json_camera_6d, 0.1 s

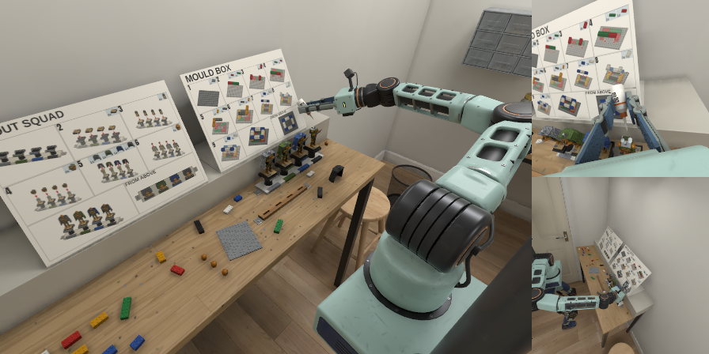R 144 -250 1037, -84 4 54, 44 -53 72, 25. Base. Camera 635, 1 -79 -61
{"arm": {"position": [0.144, -0.250, 1.037], "rotation": [-0.313, -0.847, -0.429, 0.444, -0.530, 0.722], "gripper": 0.025}, "base": [0.000, 0.000, 0.000]}

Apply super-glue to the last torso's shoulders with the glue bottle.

{"arm": {"position": [0.160, -0.251, 1.030], "rotation": [-0.231, -0.926, -0.298, 0.497, -0.375, 0.783], "gripper": 0.022}, "base": [0.000, 0.000, 0.000]}
